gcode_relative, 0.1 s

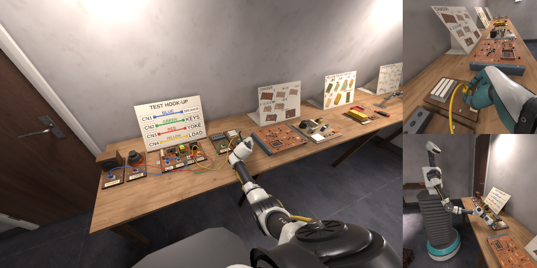R 580 -496 42, 73 -2 -69, 3 -100 6, 7, tips 19 32 124, 16 63 126, 6 45 63, -10 43 56, -22 41 51. Base. Head -20 42. Camera 77 -32 694, 69 -25 -68, -34 -94 0

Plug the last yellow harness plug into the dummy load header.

G91 G1 X-0.3 Y0.2 Z1.4 A0.0 B0.0 C0.0 S10.0
